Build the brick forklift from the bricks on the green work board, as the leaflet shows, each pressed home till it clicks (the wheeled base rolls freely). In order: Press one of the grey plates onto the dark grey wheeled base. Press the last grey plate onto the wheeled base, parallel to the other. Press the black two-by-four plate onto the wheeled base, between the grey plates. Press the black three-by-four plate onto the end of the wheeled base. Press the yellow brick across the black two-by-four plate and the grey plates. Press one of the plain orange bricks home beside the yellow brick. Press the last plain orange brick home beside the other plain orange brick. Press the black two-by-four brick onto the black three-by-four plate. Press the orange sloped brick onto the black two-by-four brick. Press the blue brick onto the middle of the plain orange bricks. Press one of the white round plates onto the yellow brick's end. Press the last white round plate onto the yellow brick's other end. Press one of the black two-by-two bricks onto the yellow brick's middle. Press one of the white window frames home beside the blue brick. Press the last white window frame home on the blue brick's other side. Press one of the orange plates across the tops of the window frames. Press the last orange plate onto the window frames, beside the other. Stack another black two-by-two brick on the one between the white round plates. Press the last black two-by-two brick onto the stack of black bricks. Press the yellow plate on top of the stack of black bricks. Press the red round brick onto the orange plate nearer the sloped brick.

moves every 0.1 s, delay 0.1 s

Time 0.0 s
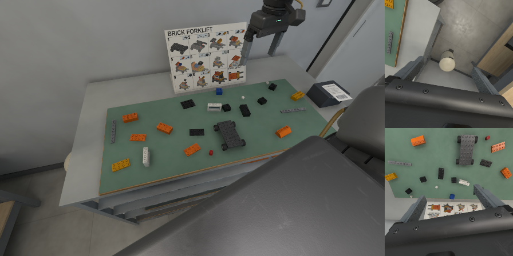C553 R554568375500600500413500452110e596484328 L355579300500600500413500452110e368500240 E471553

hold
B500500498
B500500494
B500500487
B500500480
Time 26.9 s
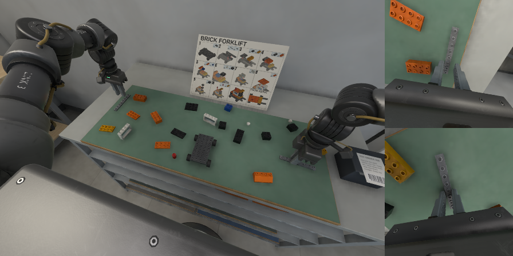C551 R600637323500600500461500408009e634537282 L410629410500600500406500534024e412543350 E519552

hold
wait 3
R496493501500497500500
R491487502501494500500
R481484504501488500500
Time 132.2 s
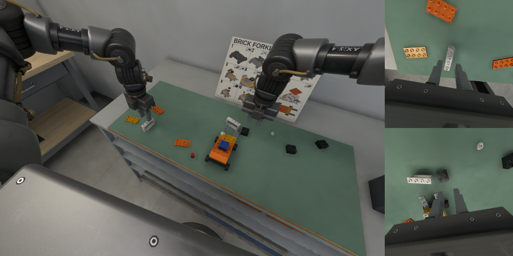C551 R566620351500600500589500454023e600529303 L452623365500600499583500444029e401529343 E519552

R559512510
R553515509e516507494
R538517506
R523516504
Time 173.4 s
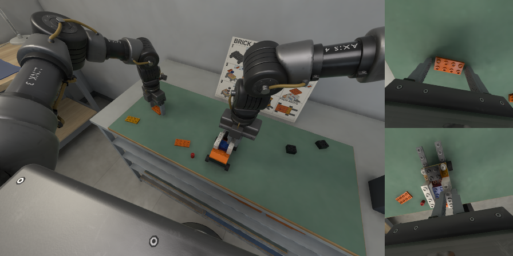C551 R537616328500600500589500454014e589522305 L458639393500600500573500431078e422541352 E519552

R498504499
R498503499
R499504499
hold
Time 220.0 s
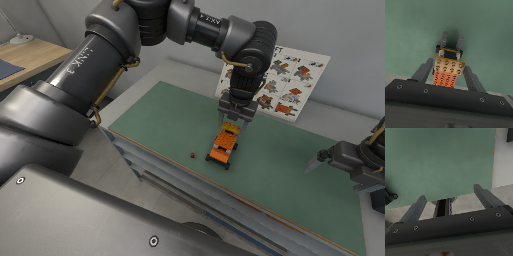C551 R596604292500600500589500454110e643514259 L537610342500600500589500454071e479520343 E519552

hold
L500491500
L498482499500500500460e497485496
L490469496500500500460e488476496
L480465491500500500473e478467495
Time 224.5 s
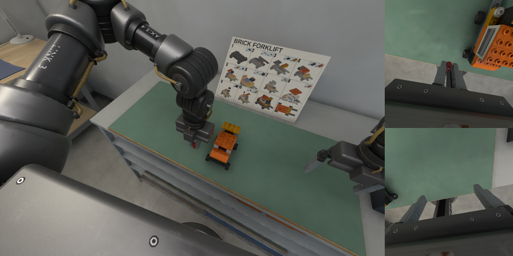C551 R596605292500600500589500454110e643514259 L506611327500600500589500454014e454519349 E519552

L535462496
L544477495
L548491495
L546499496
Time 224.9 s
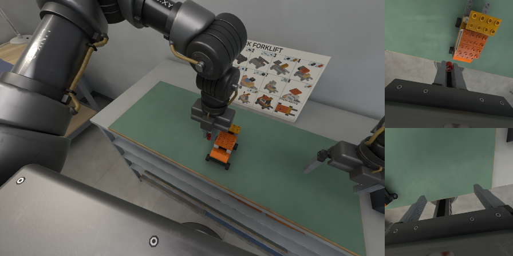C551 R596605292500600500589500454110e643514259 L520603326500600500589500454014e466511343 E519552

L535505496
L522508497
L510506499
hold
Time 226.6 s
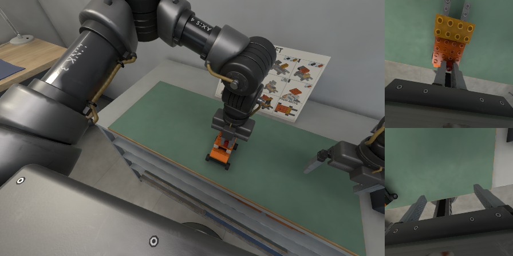C551 R596605292500600500589500454110e643514259 L531612325500600500589500454014e477518343 E519552

hold
hold
hold
L500503500
L500505500
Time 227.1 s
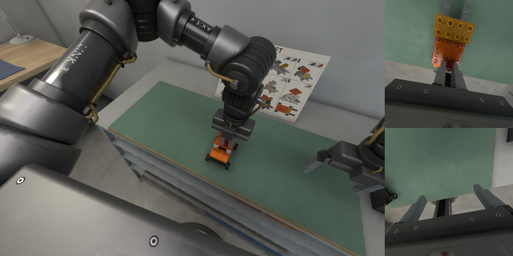C551 R596605292500600500589500454110e643514259 L531612325500600500589500454014e477518343 E519552

hold
L500503500
hold
hold
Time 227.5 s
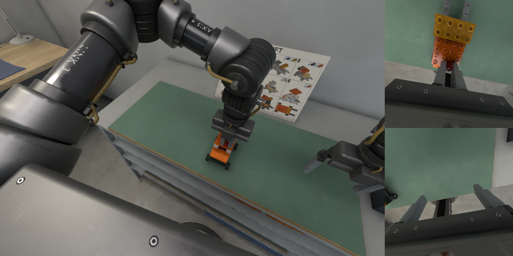C551 R596605292500600500589500454110e643514259 L531613325500600500589500454014e477519343 E519552

L500501500
L500500500
hold
L500500500500500500510
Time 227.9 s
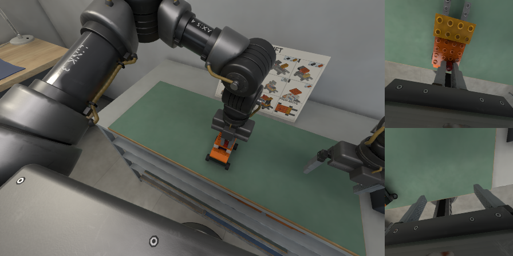C551 R596605291500600500589500454110e643514259 L531612325500600500589500454014e477519343 E519552

L500500500500500500508
hold
hold
hold
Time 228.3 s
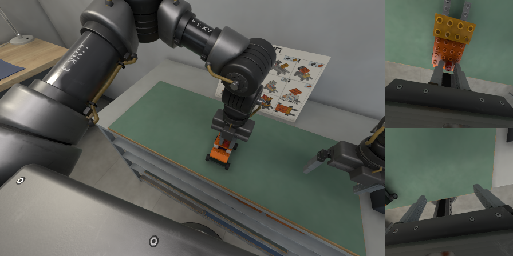C551 R596605292500600500589500454110e643514259 L531613325500600500589500454024e477519343 E519552

hold
hold
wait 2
L500492500e499491497
L497483500
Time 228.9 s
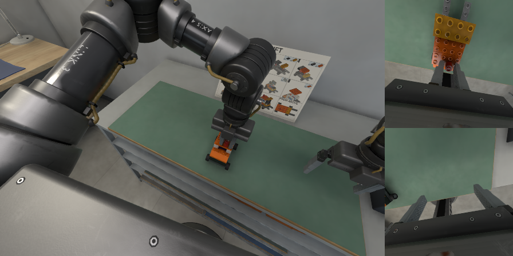C551 R596605292500600500589500454110e643514259 L531612325500600500589500454022e477518342 E519552

L486474502
L472473505500500500540
L455480509500500500540
L444491511500500500540
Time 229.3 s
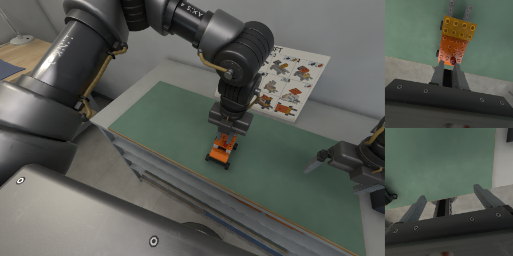C551 R596605292500600500589500454110e642514259 L524603326500600500589500454022e466511343 E519552

L439498511500500500540
L439500511500500500540e440497507
L439500511499500501540e437498504
L439499511499500501540e437500500
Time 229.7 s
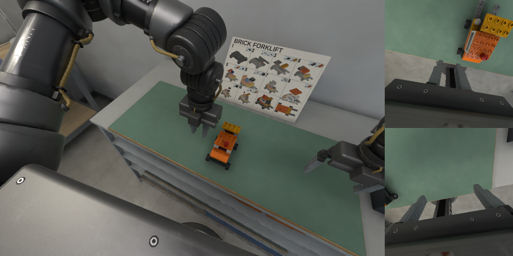C551 R596605291500600500589500454110e643514259 L498602331501600500589500454050e443510346 E519552

L439500511500500501540e436503497
L440501511500500500540e438505492
L442502510500500500540
L448503509500500501528e446504487
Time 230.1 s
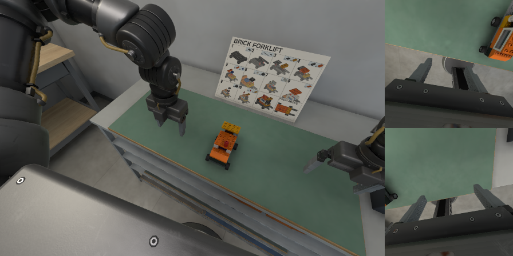C551 R596605291500600500589500454110e643514259 L478602334501600500589500454090e418512344 E519552

L461505507500500501500e463500487
L474506505e477499491
L487505502
hold
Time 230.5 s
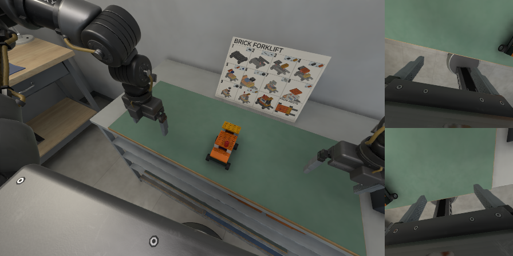C551 R596604292500600500589500454110e643514259 L464604337500600500589500454110e407513340 E519552

hold
hold
hold
hold
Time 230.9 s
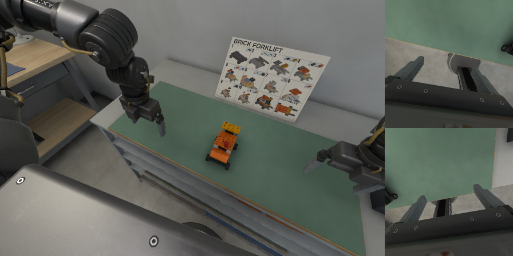C551 R596605291500600500589500454110e643514259 L463605337500600500589500454110e407513340 E519552

hold
hold
hold
hold
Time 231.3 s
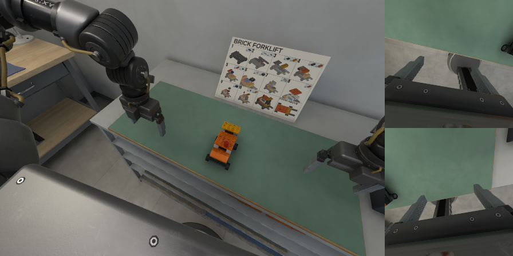C551 R596605291500600500589500454110e643514259 L463605337500600500589500454110e407513340 E519552

hold
hold
hold
hold
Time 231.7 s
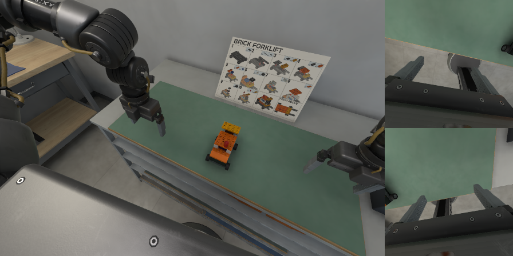C551 R596605291500600500589500454110e643514259 L464605337500600500589500454110e407513340 E519552

done
